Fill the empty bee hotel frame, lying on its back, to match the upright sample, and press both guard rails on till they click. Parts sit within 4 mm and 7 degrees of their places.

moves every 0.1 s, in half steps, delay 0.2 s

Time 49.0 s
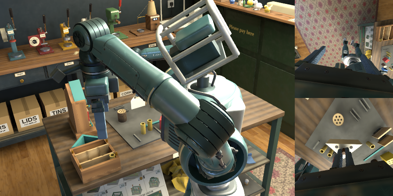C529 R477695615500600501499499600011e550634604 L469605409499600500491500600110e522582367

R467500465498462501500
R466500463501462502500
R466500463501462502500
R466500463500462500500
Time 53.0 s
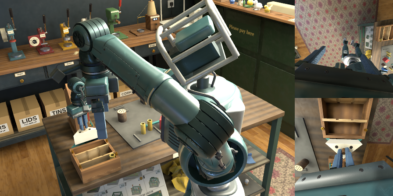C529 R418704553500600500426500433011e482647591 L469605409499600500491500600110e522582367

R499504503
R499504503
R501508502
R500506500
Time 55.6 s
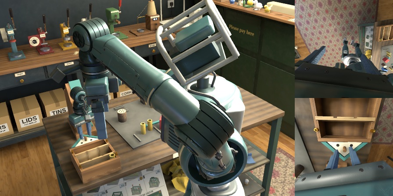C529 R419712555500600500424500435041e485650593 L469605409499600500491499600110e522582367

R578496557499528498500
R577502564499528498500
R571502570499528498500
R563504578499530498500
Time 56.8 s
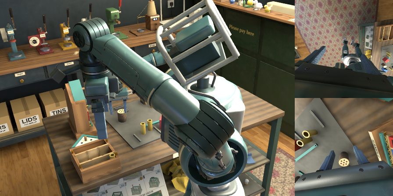C529 R455711605500600499400500493059e527637607 L469605409499600500491499600110e522582367

R503504550500512500500
R502502526500506500500
hold
hold
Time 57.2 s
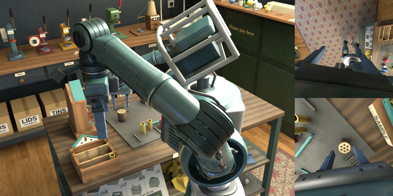C529 R456712619500600500400500506059e527637607 L469605409499600500491499600110e522582367

hold
hold
R499520498502500499500
R498538496
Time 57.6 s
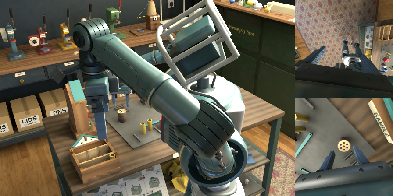C529 R456712619500600500400500506059e527637607 L469605409499600500491500600110e522582367

R498544496
R499538498
R500522500
hold
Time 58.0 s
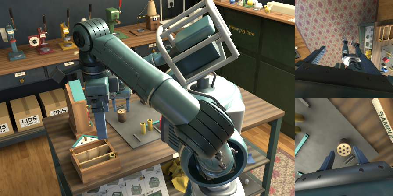C529 R456720619501600500400501506059e524638607 L469605409499600500491500600110e522582367

hold
R499500498502502499460
R500500500502502499460
R500500500500500500460
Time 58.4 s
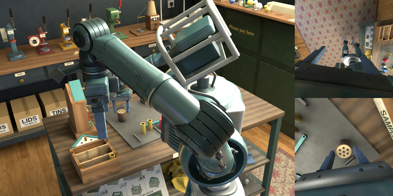C529 R456721619501600501400501507053e524638607 L469605409499600500491500600110e522582367

R500500500500500500460
R500500500500500500490
R500500500500500500490
R500496500500500500490
R500478500
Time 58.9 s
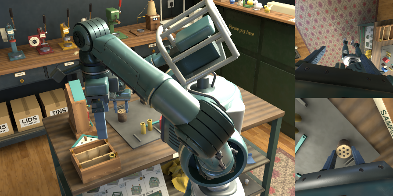C529 R456721619501600501400501507046e524638607 L469605409499600500491500600110e522582367

R499454498
R499434494e519496502
R496422484e519498502
R491424464e509500500
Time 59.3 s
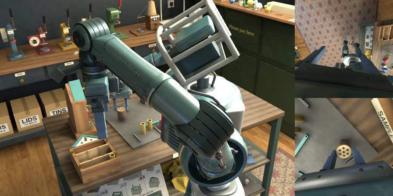C529 R456712618501600501400501507046e526637607 L469605409499600500491500600110e522582367

R486434445500498500500
R480458420
R474478403
R472494395
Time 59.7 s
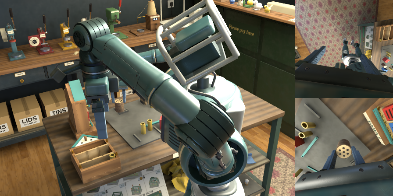C529 R453699609500600501400500506046e527638607 L469605409499600500491500600110e522582367

R471502394
R471504392
R471502392
R472502391498498501500
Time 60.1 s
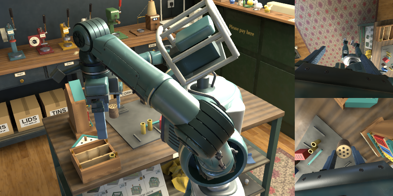C529 R447698586500600501400500506046e516641606 L469605409499600500491500600110e522582367

R471502394e425514479
R471504394
R471502398
R479502419500498500500
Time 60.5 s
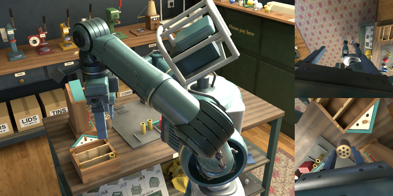C529 R439699559500600500400500506046e500644602 L469605409499600500491500600110e522582367

R486500445
R493500472
hold
hold
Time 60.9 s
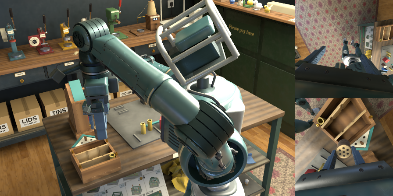C529 R436700546500600500400500505046e490647597 L469605409499600500491500600110e522582367

R498512501
R496522500
R496526500
R498526501
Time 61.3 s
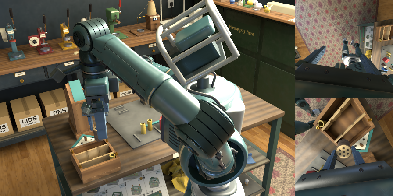C529 R435701546500600500400500505046e490647597 L469605409499600500491500600110e522582367

R501520497
R503512496
R501512497
R500518500
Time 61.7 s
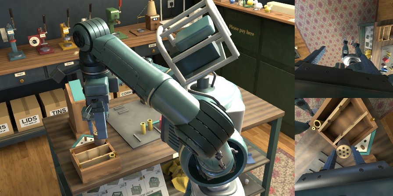C529 R435706546500600500400500505046e490649596 L469605409499600500491500600110e522582367

R501530502
R502538504
R501540502
R502534499
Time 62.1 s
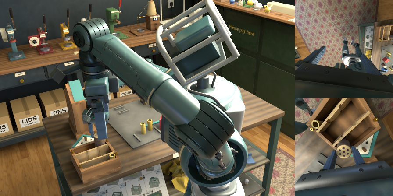C529 R435713546500600500400500505046e490650596 L469605409499600500491500600110e522582367

R500520500
R500506500
hold
R500500500
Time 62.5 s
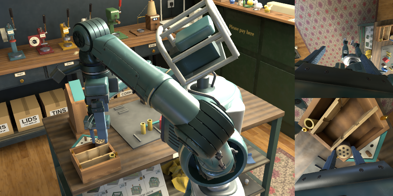C529 R435717546500600500400500505046e490652596 L469605409499600500491500600110e522582367

R500500500500500500510
R500500500500500500509
hold
hold
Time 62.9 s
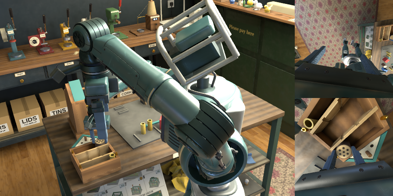C529 R435717546500600500400500505055e490652596 L469605409499600500491500600110e522582367

R501496502500500500464
R504480507
R507464519500498500500
R519466547500494500500
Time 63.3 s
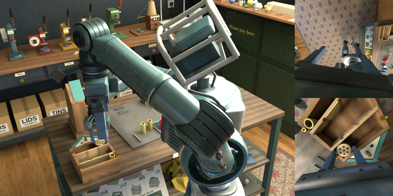C529 R436716547500600500400500505038e491651596 L469605409499600500491500600110e522582367

R532478573499490498500
R540490589499486498500
R544498597498486501500
R544502601500486500500
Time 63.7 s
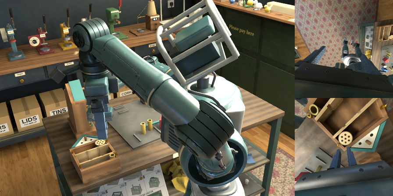C529 R441710558500600500400500499019e503646603 L469605409499600500491499600110e522582367

R544504601500486500500
R541504600500486500500
R543504599500486500500
R543504599500484500500
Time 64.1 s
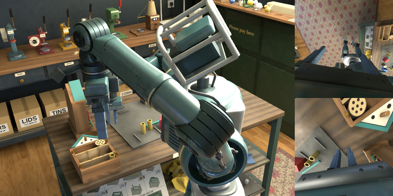C529 R452711583500600500401500487019e521640607 L469605409499600500491499600110e522582367

R544504601500484500500e556484501
R542504602500486500500e548488498
R541504600500486500500
R544506601500486500500
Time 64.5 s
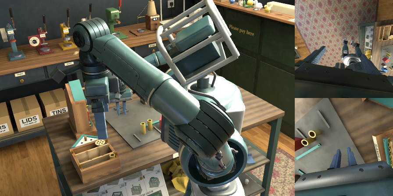C529 R460711602500600500403500477019e533635607 L469605409499600500491499600110e522582367

R542504602501484502500
R542502602501484502500
R544504601502486499500
R545504603502486499500
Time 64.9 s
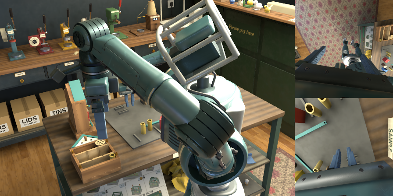C529 R471712627499600499406499465019e539633606 L469605409499600500491499600110e522582367

R541504600500484500500e494510501
R541504600500484500500e486516503
R538504595501486502500e481516503
R531502576503488501500
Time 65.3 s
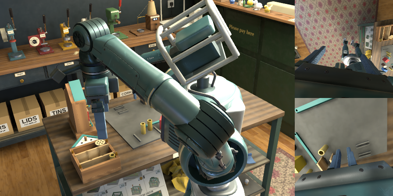C529 R480712647500600499410500456019e537634607 L469605409499600501491499600110e522582367

R521502552502492499500
R509500527
R503500510
hold
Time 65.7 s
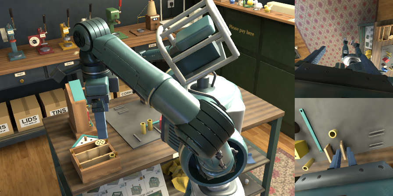C529 R486713661500600499414500450019e533637607 L469605409499600500491500600110e522582367

hold
R500522500502500499500
R501544502504500498500
R501552502
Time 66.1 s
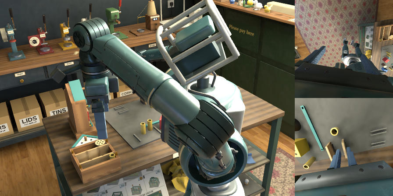C529 R486714662500600500414500450019e532637607 L469605409499600500491499600110e522582367

R500544500
R500526500
R500508500
hold
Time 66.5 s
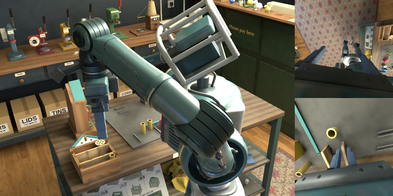C529 R487723662501600501414502449019e528639607 L469605409499600500491500600110e522582367

R502500499500500500481
hold
R500500500
hold
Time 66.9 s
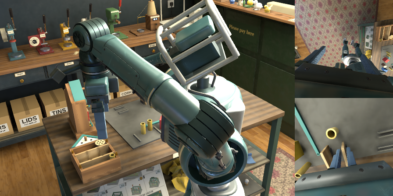C529 R487724662501600501414501449008e529639607 L469605409499600500491500600110e522582367

hold
hold
R500496500
R500478500
R500456500
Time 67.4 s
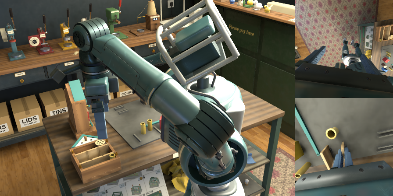C529 R487723662501600501414502449007e529638607 L469605409499600500491500600110e522582367

R500438496
R498426487
R491426469
R484434450e538488496
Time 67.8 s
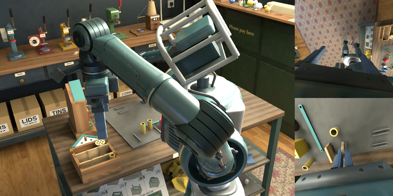C529 R486709660501600502414501450007e534635607 L469605409499600500491500600110e522582367

R475456428
R471476410
R468492400499502498500
R466498396
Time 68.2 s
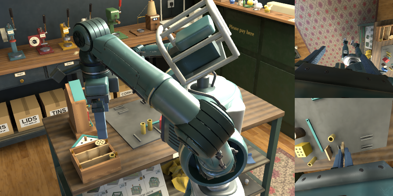C529 R481701646501600502414502450007e543632606 L469605409499600500491500600110e522582367

R466502396498502501500
R466502396
R465502394e490506503
R465502394e480516505
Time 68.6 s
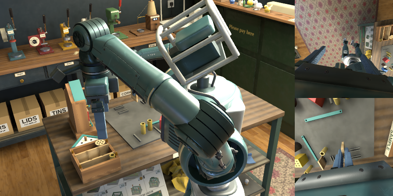C529 R473700624501600502413501451007e544630605 L469605409499600500491500600110e522582367

R463502395497502499500
R466502396
R466502396
R466502396
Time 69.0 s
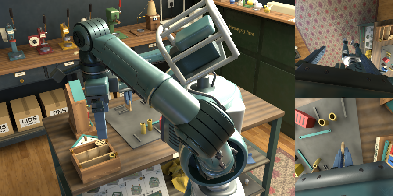C529 R464701598501600501412501452007e538633606 L469605409499600500491500600110e522582367

R466502396500502500500
R465500399
R465500399
R464502397
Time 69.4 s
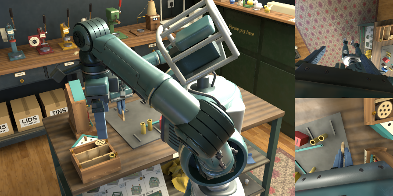C529 R457701578501600501412501453007e525637607 L469605409499600500491500600110e522582367

R464502397
R464502397500502500500
R464500397
R464500397e407526461
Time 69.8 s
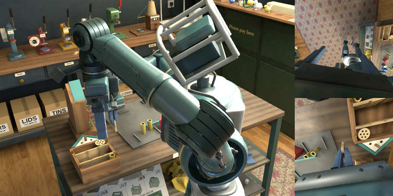C529 R449702555501600501412501453007e505645604 L469605409499600500491500600110e522582367

R465500399
R468500404499502503500
R475502423
R483502448
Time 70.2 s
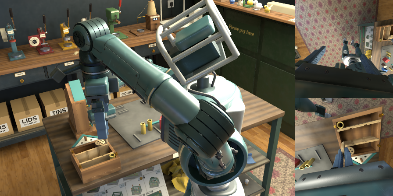C529 R442702533500600500411500454007e485651593 L469605409499600500491500600110e522582367

R491500473
hold
R500500500
hold
